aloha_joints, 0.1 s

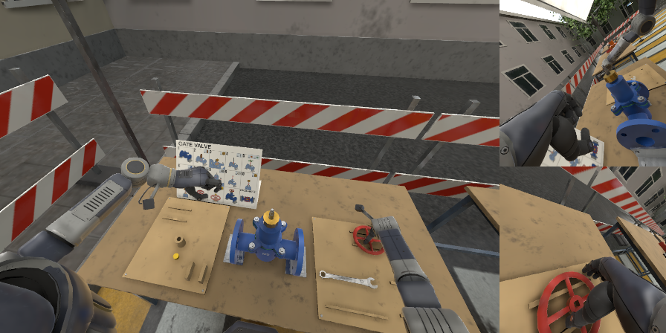R joints 41 38 -50 39 -3 -44 59, 572 -450 751, 0 0 -100, 65 -76 0, 89, tips 15 -5 125, 21 99 125, 4 99 125, -12 100 122, -28 97 106. L joints 75 60 -88 87 120 -60 -74, 479 201 1022, 17 -42 -89, -33 83 -45, 13, tips 18 -27 107, 17 -67 107, 6 -43 74, -10 -40 66, -22 -39 59. Torso joints 676. Base. Camera 114 14 1541, 70 12 -70, 17 -99 0
[1.307, 1.050, -1.542, 1.520, 2.092, -1.054, -1.293, 0.14, 0.018, -0.027, 0.107, 0.017, -0.067, 0.107, 0.006, -0.043, 0.074, -0.010, -0.040, 0.066, -0.022, -0.039, 0.059, 0.719, 0.659, -0.871, 0.689, -0.058, -0.763, 1.026, 0.93, 0.015, -0.005, 0.125, 0.021, 0.099, 0.125, 0.004, 0.099, 0.125, -0.012, 0.100, 0.122, -0.028, 0.097, 0.106, 0.676, 0.000, 0.000, 0.000]

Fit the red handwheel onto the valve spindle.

[1.307, 1.050, -1.543, 1.521, 2.092, -1.054, -1.293, 0.14, 0.018, -0.027, 0.107, 0.017, -0.067, 0.107, 0.006, -0.043, 0.074, -0.010, -0.040, 0.065, -0.022, -0.039, 0.059, 0.708, 0.661, -0.869, 0.664, -0.064, -0.743, 1.038, 0.92, 0.015, -0.005, 0.124, 0.021, 0.099, 0.125, 0.004, 0.099, 0.125, -0.013, 0.100, 0.122, -0.028, 0.099, 0.105, 0.676, 0.000, 0.000, 0.000]
